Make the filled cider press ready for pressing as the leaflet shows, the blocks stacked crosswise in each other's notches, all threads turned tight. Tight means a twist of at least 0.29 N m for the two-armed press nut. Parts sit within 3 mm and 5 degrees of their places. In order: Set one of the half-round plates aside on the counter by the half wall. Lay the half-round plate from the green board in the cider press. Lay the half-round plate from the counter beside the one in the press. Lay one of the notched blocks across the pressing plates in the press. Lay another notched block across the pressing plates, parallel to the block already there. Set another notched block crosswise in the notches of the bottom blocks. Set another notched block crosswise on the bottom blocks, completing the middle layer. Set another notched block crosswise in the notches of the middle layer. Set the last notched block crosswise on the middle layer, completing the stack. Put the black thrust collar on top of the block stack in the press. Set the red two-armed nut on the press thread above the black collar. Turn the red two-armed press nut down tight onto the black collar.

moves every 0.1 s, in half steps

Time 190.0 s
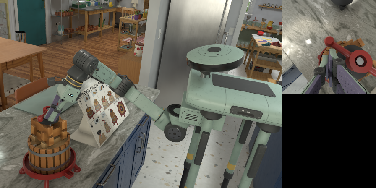C524 R431624446456587477453500588000e491619531

R415500486
R415500516
R421502542
R443502565e493514521
R466502583
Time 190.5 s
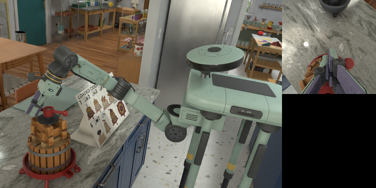C524 R413624455456587476453500588000e489621524

R495502589
R522500585
R546500563
R552502550
R553502528
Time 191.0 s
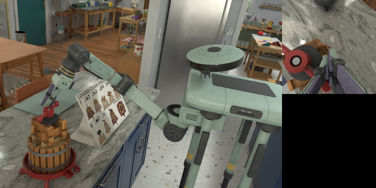C524 R421624473455586476453500588000e492624545

R549502511
R541500499
R533500497
R524500495
R519502496
